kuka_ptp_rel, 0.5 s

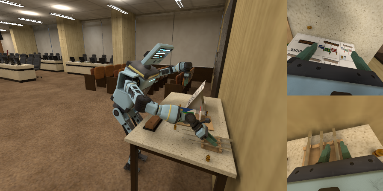R joints 104 48 -90 68 -130 28 43, 765 -396 47, 81 2 -59, 2 -100 1, 32. L joints 132 66 -83 110 101 -106 45, 454 356 230, 1 0 -100, 1 100 0, 110. Torso joints 379. Base. Camera 668 -1225 568, -41 86 -31, 90 43 2

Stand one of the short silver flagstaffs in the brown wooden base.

R: PTP_REL {A1 -1.82, A2 -1.39, A3 -1.51, A4 -2.48, A5 -2.46, A6 -3.11, A7 2.93}
R: GRIP(28.5)
L: PTP_REL {A1 -0.18, A2 0.04, A3 -0.11, A4 0.07, A5 -0.10, A6 0.17, A7 0.00}
SET_torso({t1 1.3})
